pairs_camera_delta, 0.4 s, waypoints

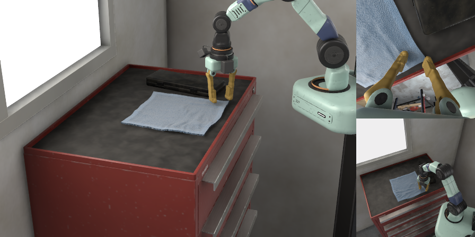R 127 -67 1756, 1 91 41, 91 -18 37, 36. Camera 693, -1 -91 -41

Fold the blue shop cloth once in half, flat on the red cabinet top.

position x=+1 y=+13 z=+6 rotation rx=+0.0 ry=+0.5 rz=+0.2 grip=-8
